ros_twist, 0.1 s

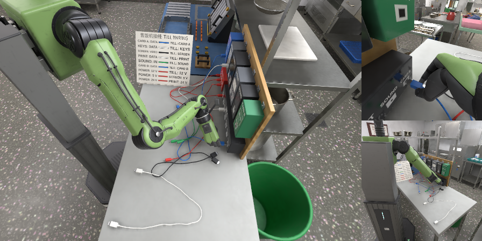R 318 -561 877, 32 -35 -88, -70 -71 3, 4, tips 15 33 124, 16 60 125, 7 45 63, -11 43 55. Base. Camera -148 -702 1628, 47 38 -79, 65 -76 2

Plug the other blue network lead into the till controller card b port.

twist: {linear: {x: 0.011, y: -0.006, z: -0.002}, angular: {x: 0.00, y: 0.00, z: 0.00}}
gripper: {position: 0.000}
thumb: {thumb_x: 0.000, thumb_y: 0.000, thumb_z: 0.000}
index: {index_x: 0.000, index_y: 0.000, index_z: 0.000}
middle: {middle_x: 0.000, middle_y: 0.000, middle_z: 0.000}
ring: {ring_x: 0.000, ring_y: 0.000, ring_z: 0.000}
cmd_vel: {linear: {x: 0.000, y: 0.000}, angular: {z: 0.00}}
